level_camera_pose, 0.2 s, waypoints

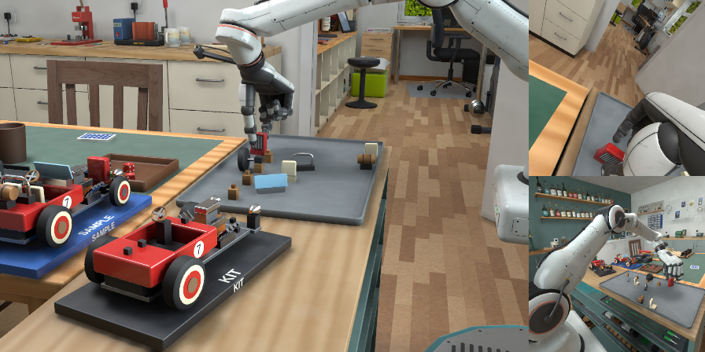R -9 332 1406, 0 100 0, 48 0 88, 22, tips 21 36 176, 22 97 178, 9 62 106, -14 57 94, -30 56 84. Base. Camera 1137, 0 30 95, 100 -1 0
R498583602500600500548500588022t500500500i500500500m500500500r500500500l500500500 B500500500

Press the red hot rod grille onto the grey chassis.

R498583601500600500548500588016t500504500i500494499r500500499l501500500
